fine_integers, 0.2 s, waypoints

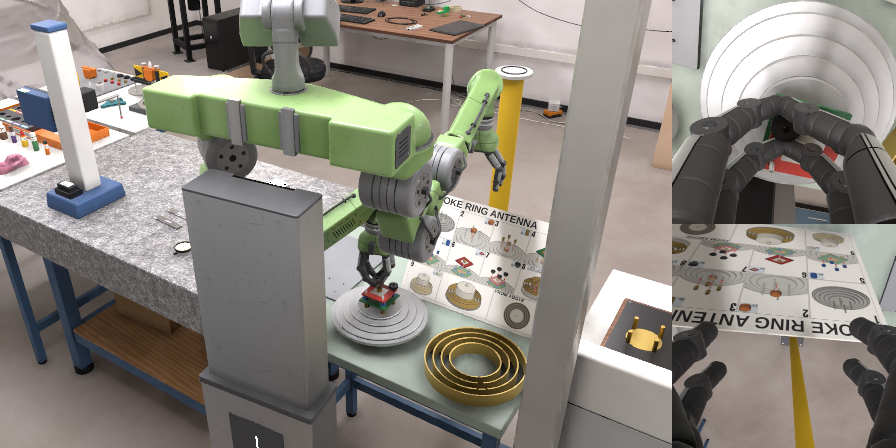R 590 -214 344, 0 0 -100, 0 100 0, 100, tips 18 -58 146, 18 58 147, -18 58 147, -18 -58 147. L 350 -37 124, 0 0 -100, 13 -99 0, 0, tips 19 1 145, 18 -7 147, -18 -4 145, -18 4 145. Base. Camera -971 -641 1139, 76 41 -50, 47 -88 -2
59026,-21358,34422,-4,-31395,17,9996,1842,-5808,14644,1842,5788,14691,-1842,5788,14691,-1842,-5786,14693,34952,-3709,12433,-31320,-2013,19,0,1883,140,14491,1842,-706,14734,-1842,-389,14507,-1842,379,14534,0,0,0

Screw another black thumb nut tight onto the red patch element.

58977,-21392,34444,-4,-31409,16,10041,1842,-5830,14709,1842,5825,14685,-1842,5825,14685,-1842,-5754,14686,34899,-3792,12463,-31341,1541,26,0,1847,-1837,13227,1842,2861,12292,-1842,2625,12438,-1842,-2675,12444,-2,-3,-3
